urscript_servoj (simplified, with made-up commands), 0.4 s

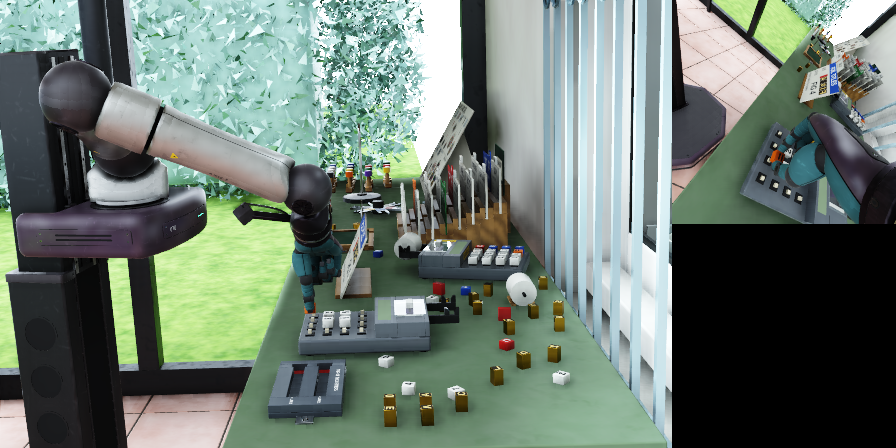R joints 72 73 66 103 -35 62 -97, 413 -78 76, 0 0 -100, -20 98 0, 6, tips 15 30 124, 16 58 125, 6 45 63, -10 42 56, -22 42 51. Torso joints 718. Base. Camera 829 -1436 501, -25 95 -21, 97 25 -5
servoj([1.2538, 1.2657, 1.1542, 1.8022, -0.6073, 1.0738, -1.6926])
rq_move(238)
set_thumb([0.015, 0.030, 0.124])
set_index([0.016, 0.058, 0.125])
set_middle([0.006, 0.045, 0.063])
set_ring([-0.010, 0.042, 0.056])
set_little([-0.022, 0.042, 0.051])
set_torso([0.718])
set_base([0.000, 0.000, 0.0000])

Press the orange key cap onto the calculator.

servoj([1.2511, 1.2665, 1.1503, 1.8004, -0.6095, 1.0731, -1.6935])
rq_move(255)
set_thumb([0.017, 0.042, 0.121])
set_index([0.017, 0.047, 0.122])
set_ring([-0.011, 0.043, 0.055])
set_little([-0.021, 0.041, 0.051])
